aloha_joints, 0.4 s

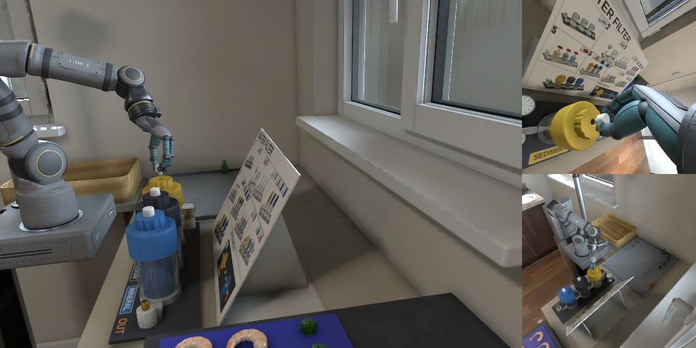R joints -48 -27 -41 131 -60 67 72, 365 -107 212, -14 -15 -98, 71 -71 0, 13, tips 12 25 104, 17 51 105, 3 49 106. Torso joints 502. Base. Camera 484 -1009 449, 12 95 -29, 99 -14 -5
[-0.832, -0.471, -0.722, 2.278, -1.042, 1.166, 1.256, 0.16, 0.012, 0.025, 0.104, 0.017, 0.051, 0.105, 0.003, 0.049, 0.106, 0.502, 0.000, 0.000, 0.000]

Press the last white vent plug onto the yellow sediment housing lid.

[-0.814, -0.506, -0.722, 2.311, -1.058, 1.132, 1.278, 0.00, 0.012, 0.036, 0.101, 0.017, 0.044, 0.103, 0.004, 0.045, 0.104, 0.502, 0.000, 0.000, 0.000]
